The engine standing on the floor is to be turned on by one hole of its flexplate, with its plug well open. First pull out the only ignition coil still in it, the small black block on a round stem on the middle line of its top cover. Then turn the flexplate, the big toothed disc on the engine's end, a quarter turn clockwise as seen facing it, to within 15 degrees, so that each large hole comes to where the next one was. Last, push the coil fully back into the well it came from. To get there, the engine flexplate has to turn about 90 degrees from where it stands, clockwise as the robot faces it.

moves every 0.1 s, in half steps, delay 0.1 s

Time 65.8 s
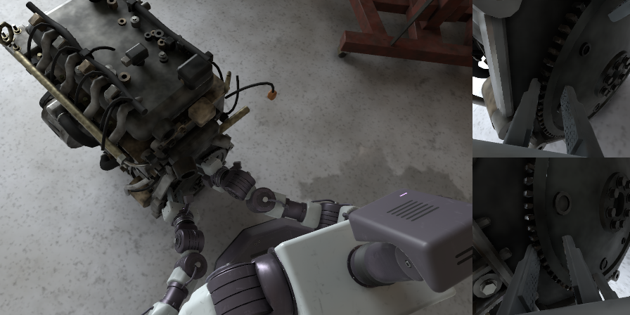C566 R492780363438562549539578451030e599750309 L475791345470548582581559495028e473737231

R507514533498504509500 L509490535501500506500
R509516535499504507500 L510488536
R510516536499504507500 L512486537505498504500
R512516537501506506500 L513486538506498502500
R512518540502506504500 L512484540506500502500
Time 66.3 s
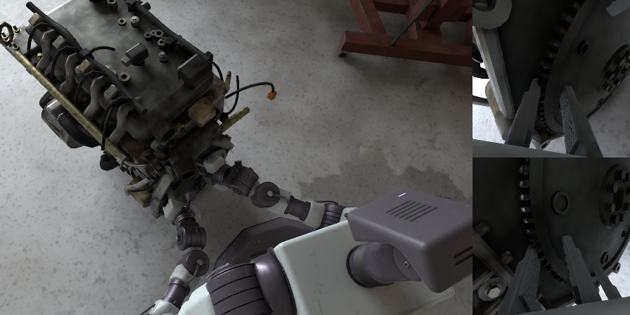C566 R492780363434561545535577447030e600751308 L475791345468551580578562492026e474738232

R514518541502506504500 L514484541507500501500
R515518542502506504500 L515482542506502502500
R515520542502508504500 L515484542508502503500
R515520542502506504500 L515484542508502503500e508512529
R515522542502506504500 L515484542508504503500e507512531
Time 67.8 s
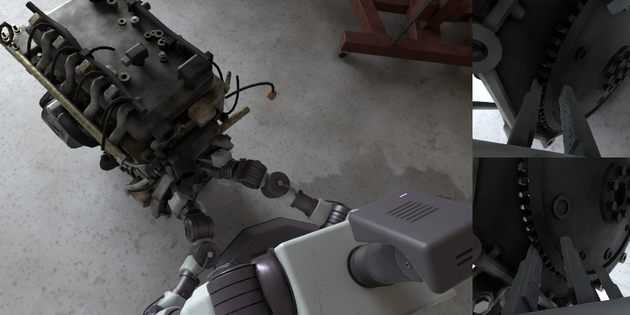C566 R495780366427557538526575439025e604752307 L477787347462556574573568487024e478742237

R515528542500506500500 L518490545504506505500
R515530542502506501500 L518490545504506505500
R515530542502508501500e499498504 L518492545504506505500
R514530541500508500500 L518492545504506505500
R514530541499506502500 L518492545504506505500
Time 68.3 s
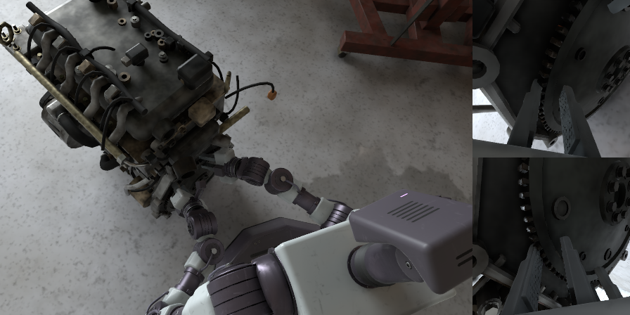C566 R496780367425555536524574437025e604752307 L478786348460557572570570484024e480743239

R514530541499506502500 L518494545502504504500
R514532541500506500500 L518494545502504504500
R514532541500508500500 L517494544504504505500
R514532541500508500500 L518496545504506505500
R514532541500508500500 L518496545504506505500
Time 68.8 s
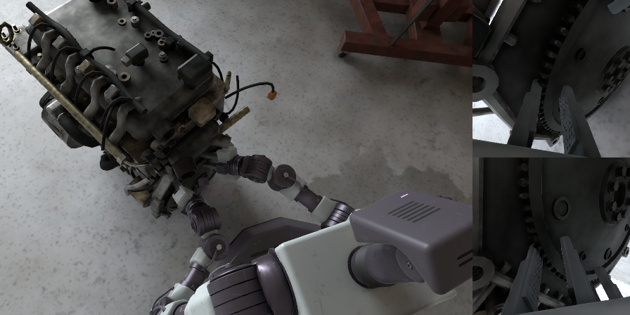C566 R498781369423554534521572433025e605752308 L479785349458558570568571482024e483745242

R512532540500506500500 L518496545502506504500
R512534540500506500500 L517498544502506504500
R512534540500506500500 L518498545502506504500
R512534540500508500500 L517498544501506506500
R512534540500508500500 L517498544501504506500
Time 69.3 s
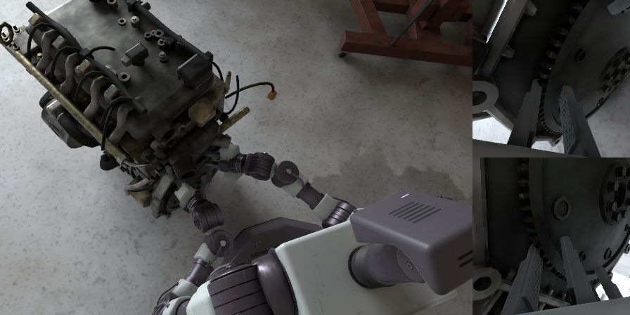C566 R499781370421552532519570431025e606752309 L480784351456559568565573479024e486747245

R512534537500508500500 L517500544501504506500
R512536537500506500500 L517500544
R512536537500506500500 L517500544502506504500
R512536537500506500500 L517502544501506506500
R510536536500508500500 L517502544501506506500
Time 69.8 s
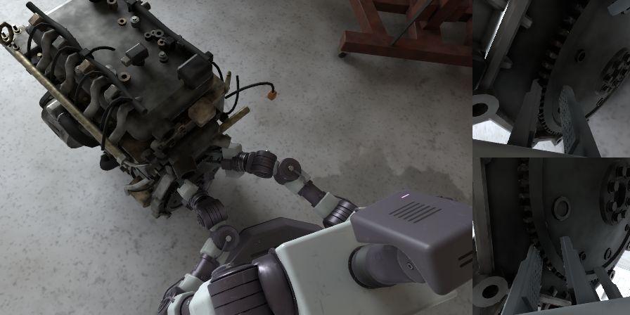C566 R500782371419550529516568428024e607751310 L481783352454560566563574476024e489749249

R510536536500508500500 L515502542501506506500
hold
hold
L512506537
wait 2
R503528525509506489500 L506506528511504496500
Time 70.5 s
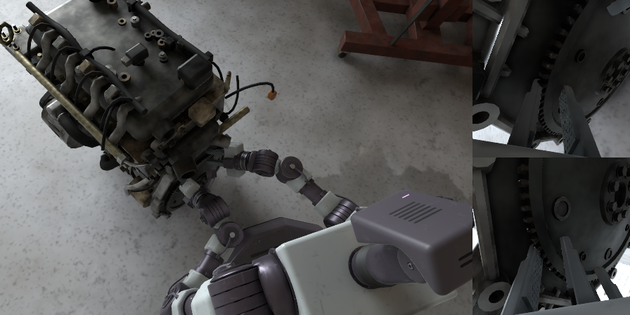C566 R501782372418549529514567427024e607751310 L482783352453560565561575474024e491750251

R502524520513506487500 L504506518517504491500
R500518513517506485500 L499506507520504488500
R498512509517504485500 L498506499518502486510
R498508503517504485500 L497506498513500487500
R495504496515502487510 L498506493508498493500
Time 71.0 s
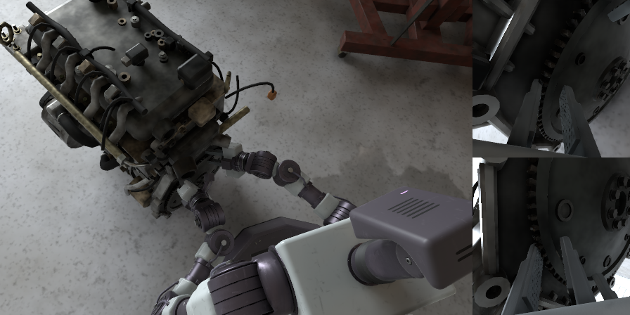C566 R501782372424554535519571432023e607752309 L482783353460556572567572481030e484746244

R492502494 L502494478506498495500
R495500491 L505486464508498493500
R507486488507502498500 L497494462514500488500
R517478478509502495500 L487508467522500482500
R508476473515502487500 L478522473527500478500
